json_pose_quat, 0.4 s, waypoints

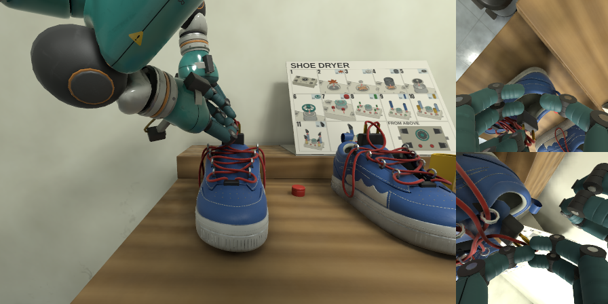R 566 -5 151, 77 -60 -22, 54 44 72, 0, tips 0 -6 130, 12 6 131, -12 2 130. L 622 42 140, -2 -16 -99, 68 -73 11, 17, tips 0 18 130, 12 -17 131, -12 -17 130. Base. Head 0 10. Camera 187 0 158, 98 0 -17, 0 -100 0
{"right": {"position": [0.566, -0.005, 0.151], "rotation": [0.623, 0.526, 0.576, 0.053], "gripper": 0.000, "thumb": [0.000, -0.006, 0.130], "index": [0.012, 0.006, 0.131], "middle": [-0.012, 0.002, 0.130]}, "left": {"position": [0.622, 0.042, 0.140], "rotation": [0.073, 0.928, 0.363, -0.041], "gripper": 0.017, "thumb": [0.000, 0.018, 0.130], "index": [0.012, -0.017, 0.131], "middle": [-0.012, -0.017, 0.130]}, "base": [0.000, 0.000, 0.000], "head": [0.000, 0.175]}

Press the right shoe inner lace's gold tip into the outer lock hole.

{"right": {"position": [0.566, -0.004, 0.150], "rotation": [0.622, 0.526, 0.578, 0.052], "gripper": 0.009, "thumb": [0.000, -0.014, 0.129], "index": [0.012, 0.013, 0.130], "middle": [-0.012, 0.013, 0.130]}, "left": {"gripper": 0.018, "middle": [-0.012, -0.017, 0.131]}, "head": [0.002, 0.175]}
